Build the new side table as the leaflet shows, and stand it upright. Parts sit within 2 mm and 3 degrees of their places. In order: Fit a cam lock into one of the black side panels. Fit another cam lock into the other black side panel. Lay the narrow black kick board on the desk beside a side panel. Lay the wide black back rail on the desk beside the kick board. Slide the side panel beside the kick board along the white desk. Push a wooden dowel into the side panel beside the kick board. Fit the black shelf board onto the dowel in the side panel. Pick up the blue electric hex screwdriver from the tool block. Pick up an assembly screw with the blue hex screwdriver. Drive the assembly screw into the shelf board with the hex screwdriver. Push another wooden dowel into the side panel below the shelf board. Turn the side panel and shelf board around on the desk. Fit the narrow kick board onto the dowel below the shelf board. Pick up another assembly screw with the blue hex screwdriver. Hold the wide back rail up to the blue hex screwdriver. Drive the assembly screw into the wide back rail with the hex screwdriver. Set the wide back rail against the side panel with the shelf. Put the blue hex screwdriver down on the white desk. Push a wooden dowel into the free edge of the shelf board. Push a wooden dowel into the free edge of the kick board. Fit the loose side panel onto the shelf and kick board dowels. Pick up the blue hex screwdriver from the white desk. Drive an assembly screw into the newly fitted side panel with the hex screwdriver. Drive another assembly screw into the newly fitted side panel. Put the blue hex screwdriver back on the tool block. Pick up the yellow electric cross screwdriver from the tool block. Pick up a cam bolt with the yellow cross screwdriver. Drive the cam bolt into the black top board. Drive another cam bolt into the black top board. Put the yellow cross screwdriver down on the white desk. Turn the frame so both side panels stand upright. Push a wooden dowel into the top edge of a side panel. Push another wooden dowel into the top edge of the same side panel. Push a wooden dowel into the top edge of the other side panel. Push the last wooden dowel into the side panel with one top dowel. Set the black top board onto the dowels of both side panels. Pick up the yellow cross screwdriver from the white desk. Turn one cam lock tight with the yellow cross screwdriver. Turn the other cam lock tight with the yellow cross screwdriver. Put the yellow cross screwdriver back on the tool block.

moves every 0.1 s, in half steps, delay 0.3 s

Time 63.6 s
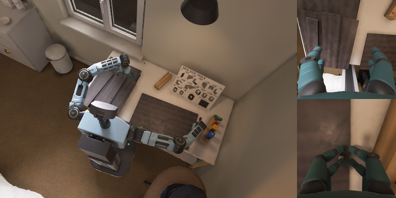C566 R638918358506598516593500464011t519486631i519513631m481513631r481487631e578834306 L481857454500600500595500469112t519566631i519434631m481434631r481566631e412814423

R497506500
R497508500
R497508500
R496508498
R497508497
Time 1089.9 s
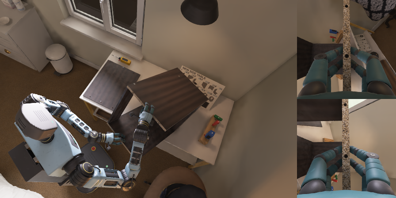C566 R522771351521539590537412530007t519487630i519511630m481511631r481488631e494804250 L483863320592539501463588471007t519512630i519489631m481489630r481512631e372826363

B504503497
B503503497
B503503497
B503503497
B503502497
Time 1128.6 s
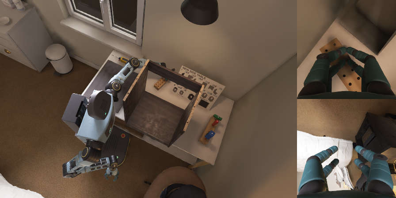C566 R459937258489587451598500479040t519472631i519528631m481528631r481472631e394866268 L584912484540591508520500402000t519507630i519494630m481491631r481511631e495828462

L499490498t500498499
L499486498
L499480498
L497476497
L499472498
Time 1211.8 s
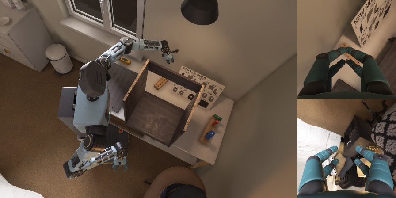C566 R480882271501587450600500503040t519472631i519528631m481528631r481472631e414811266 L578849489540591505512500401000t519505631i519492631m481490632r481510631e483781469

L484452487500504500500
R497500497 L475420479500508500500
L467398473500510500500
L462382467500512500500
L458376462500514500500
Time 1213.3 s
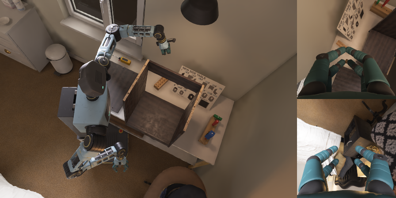C566 R480881271501587450600500503040t519472631i519528631m481528631r481472631e414811266 L560796472541591497491501400000t519505631i519492631m481490632r481510631e463763480

L429396437500524503500
L425402432500526503500
L419412425500528503500r500494498
L412424420498530501500
L405446415498534501500
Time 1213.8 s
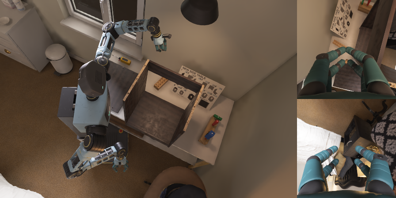C566 R480881271501587450600500503040t519472631i519528631m481528631r481472631e414811266 L547774461540591491476501403000t519505631i519492631m481490632r481510631e459759480

L403466412498534501500
L405490415498534501500
L413508421498530501500
L433524436498524501500
L456536451498518501500t500499499
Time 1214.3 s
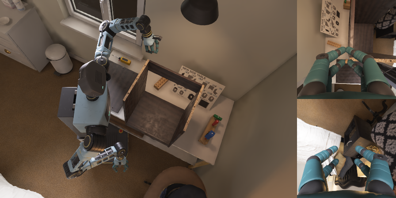C566 R480881271501587450600500503040t519472631i519528631m481528631r481472631e414811266 L529762444537591483456501410000t519505631i519492631m481490631r481510631e454757481

L482542466e474502501
L499544477
L507530486t500498499i500503498
L505518493
hold
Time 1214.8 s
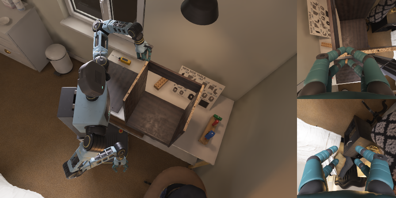C566 R480881271501587450600500503040t519472631i519528631m481528631r481472631e414811266 L518768433535591478444501417000t519505631i519492631m481490631r481510631e444755481

hold
Li500503499
hold
hold
hold
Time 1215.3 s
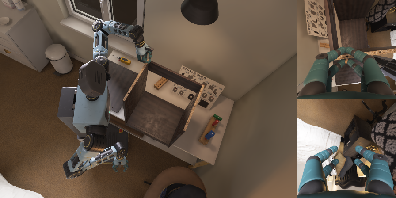C566 R480881271501587450600500503040t519472631i519528631m481528631r481472631e414811266 L519771432534591477444501417000t519505630i519492630m481490631r481510631e443756481

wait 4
L502506496
L506514492
L508520491
L507520489
L505518493t500497499
L502514496
L500510497
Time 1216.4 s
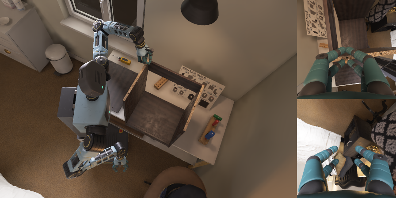C566 R480881271501587450600500503040t519472631i519528631m481528631r481472631e414811266 L520773431534591477444500417000t519505630i519492630m481490631r481510631e444756481

L499506498
L499506498
L499506498
L499506498
L497504497
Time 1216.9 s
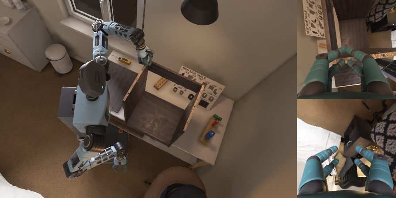C566 R480881271501587450600500503040t519472631i519528631m481528631r481472631e414811266 L521776431534591477444501417000t519505630i519492630m481490631r481510631e443756481

L497504497
L497504497
L497504497
L499504498t500498499
L499506498
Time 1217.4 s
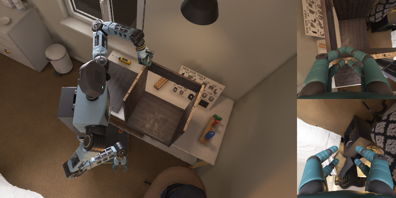C566 R480881271501587450600500503040t519472631i519528631m481528631r481472631e414811266 L521777431534591477444500417000t519505630i519492630m481490631r481510632e442756481

hold
hold
hold
L500502497
Lt500501500i500501499m500504498r500496498
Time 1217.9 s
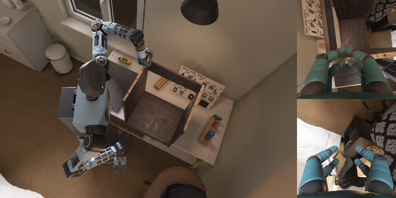C566 R480881271501587450600500503040t519472631i519528631m481528631r481472631e414811266 L521778431534591477444501417000t519505630i519492630m481490631r481510632e442755481

Lt500507500i500496500m500499499r500501499
Lt500510501i500493501m500496500r500504500
Lm500496500r500504500
hold
L499498498t500501500i500499500
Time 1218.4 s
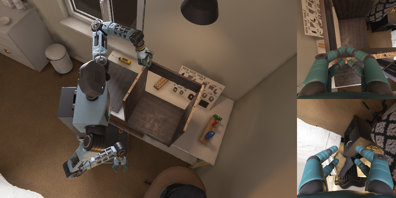C566 R480881271501587450600500503040t519472631i519528631m481528631r481472631e414811266 L521778431534591477444501417003t519509630i519490630m481489631r481511631e442755481

L499494498
L499488498t500499500
L499476498
L500466500
L505470503
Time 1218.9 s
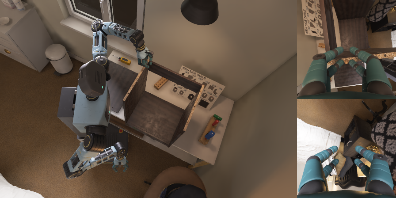C566 R480881271501587450600500503040t519472631i519528631m481528631r481472631e414811266 L521778431534591477444500417013t519515631i519485631m481486631r481514631e442755481

L512482508
L515494511
L513498513
L508500509
L502502506
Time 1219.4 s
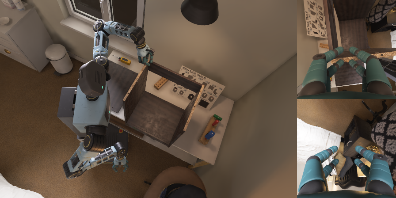C566 R480881271501587450600500503040t519472631i519528631m481528631r481472631e414811266 L522773432534591477444500417012t519514631i519486631m481486631r481514631e445756481

hold
hold
hold
L499500498
L499502498
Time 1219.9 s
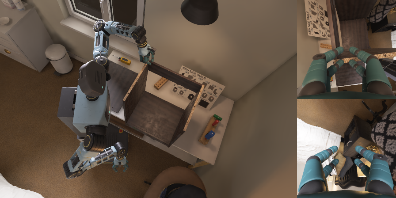C566 R480881271501587450600500503040t519472631i519528631m481528631r481472631e414811266 L523773433534591477444500417012t519514631i519486631m481486631r481514631e445756481

L499506498
L497510497
L499512496
L500514497
L502516499
L503518500
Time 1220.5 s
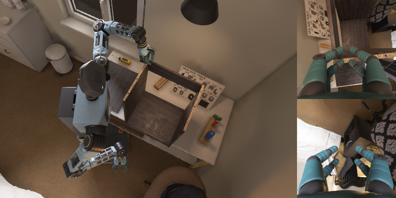C566 R480881271501587450600500503040t519472631i519528631m481528631r481472631e414811266 L523774433534591477444500417012t519514631i519486631m481486631r481513631e445756481

L503520500r500503502
L503522500
L504524502r500505503
L504526502
L505528503r500507504
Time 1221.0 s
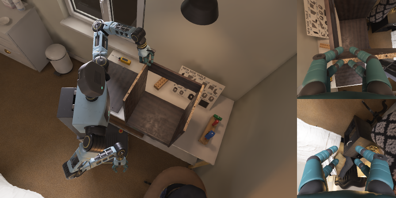C566 R479881271501587451600500503040t519472631i519528631m481528631r481472631e414811266 L523776433534591477444500417012t519514631i519486631m481486631r481511629e444756481

L505530503r500508505
L507532505r500510506
L508534506r500511506
L508536506r500513507
L509538508r500515507
